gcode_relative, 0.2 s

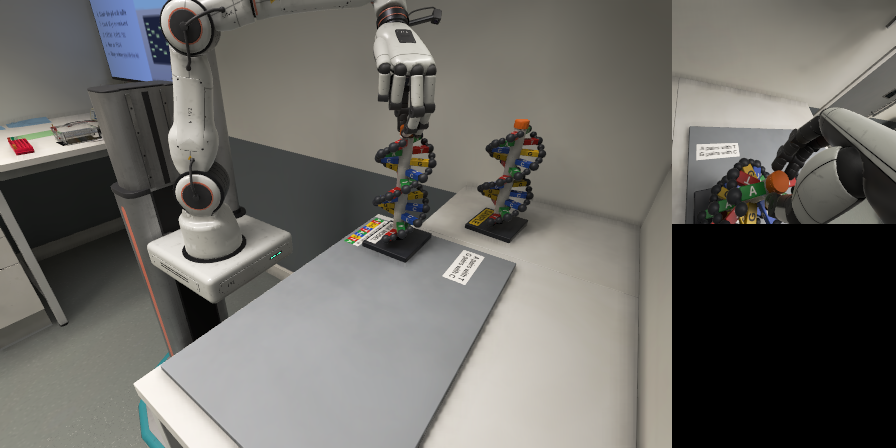R 500 230 1201, -2 -1 -100, 75 -66 -1, 29, tips 22 41 177, 34 91 178, 9 91 178, -15 61 79, -31 60 72. Base. Camera 819 -453 1373, -52 70 -48, 80 59 -1

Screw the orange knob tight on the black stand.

G91 G1 X0.0 Y0.0 Z0.0 A0.1 B-0.1 C17.2 S34.6
M100 (thumb) 0.0 -1.3 0.0
M100 (index) 0.0 1.2 0.0
M100 (middle) 0.0 1.5 0.0
M100 (little) 0.0 -0.6 0.9
